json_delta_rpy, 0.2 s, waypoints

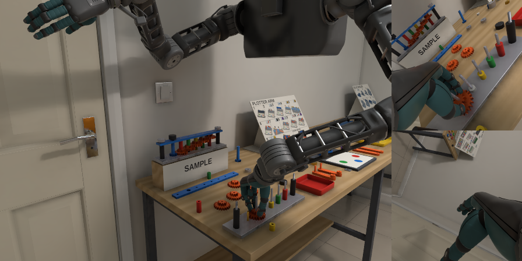R 745 -135 534, 53 -72 -44, 75 64 -15, 96, tips 15 -12 123, 21 106 124, 4 106 125, -13 107 122. L 324 129 36, 0 0 -100, 34 94 0, 21, tips 15 -27 124, 24 -64 126, 6 -63 125, -10 -43 56. Base. Camera 923 579 451, -62 -75 -23, -77 64 -2

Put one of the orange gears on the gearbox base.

{"right": {"position": {"x": 0.0, "y": 0.2, "z": -0.2}, "rotation": {"roll": 0.6, "pitch": 0.4, "yaw": -0.2}}, "left": {"position": {"x": -0.1, "y": 0.1, "z": 0.0}, "grip": 0.33, "thumb": {"thumb_x": 0.1, "thumb_y": 4.8, "thumb_z": 0.1}, "index": {"index_x": -0.9, "index_y": -4.4, "index_z": 0.1}, "middle": {"middle_x": 0.0, "middle_y": -4.6, "middle_z": 0.0}, "ring": {"ring_x": 0.0, "ring_y": 0.9, "ring_z": 0.0}}, "base": {"forward": 0.4, "left": -0.2, "turn_left": 0.0}}
